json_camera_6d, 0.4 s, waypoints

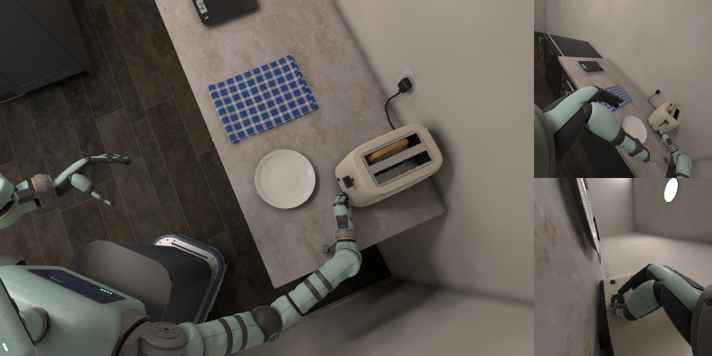R 246 66 1083, 36 -54 76, -38 -83 -41, 10, tips 12 24 104, 12 56 106, 6 38 53. L -308 6 706, 91 28 30, -12 88 -47, 81, tips 13 10 103, 18 -89 104, 3 -89 105. Camera 1114, 0 -21 -98
{"right": {"position": [0.246, 0.066, 1.083], "rotation": [-0.850, 0.144, 0.506, -0.382, -0.830, -0.405], "gripper": 0.010, "thumb": [0.012, 0.024, 0.104], "index": [0.012, 0.056, 0.106], "middle": [0.006, 0.038, 0.053]}, "left": {"position": [-0.308, 0.006, 0.706], "rotation": [0.391, -0.394, -0.832, -0.116, 0.876, -0.469], "gripper": 0.081, "thumb": [0.013, 0.010, 0.103], "index": [0.018, -0.089, 0.104], "middle": [0.003, -0.089, 0.105]}}

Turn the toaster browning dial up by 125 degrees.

{"right": {"position": [0.226, 0.073, 1.064], "rotation": [-0.820, 0.195, 0.538, -0.406, -0.861, -0.306], "gripper": 0.017, "thumb": [0.012, 0.019, 0.104], "index": [0.013, 0.061, 0.106], "middle": [0.006, 0.037, 0.057]}, "left": {"position": [-0.308, 0.007, 0.706], "rotation": [0.390, -0.393, -0.833, -0.116, 0.876, -0.468], "gripper": 0.081, "thumb": [0.013, 0.010, 0.103], "index": [0.018, -0.089, 0.104], "middle": [0.003, -0.089, 0.105]}}
